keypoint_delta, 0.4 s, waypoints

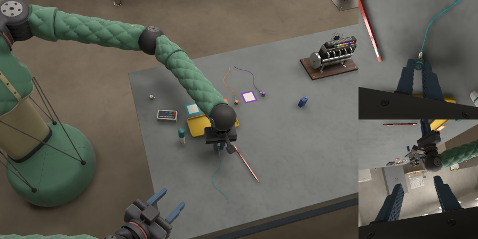R -47 807 264, 57 40 72, -78 0 62, 50. L 115 1080 559, 0 100 0, -100 0 -9, 14. Camera 1108, -3 84 54, 100 3 0

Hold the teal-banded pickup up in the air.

R500500500 L487369491517498470489497460
